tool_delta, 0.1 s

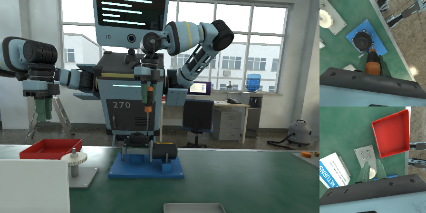R -384 131 536, 0 100 0, -3 0 100, 19. L -42 69 628, -1 100 1, 71 0 70, 29. Base. Camera 318, 1 15 99, 100 -4 0

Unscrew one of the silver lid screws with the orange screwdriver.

R500500500 L499499499501498492471 B500500500
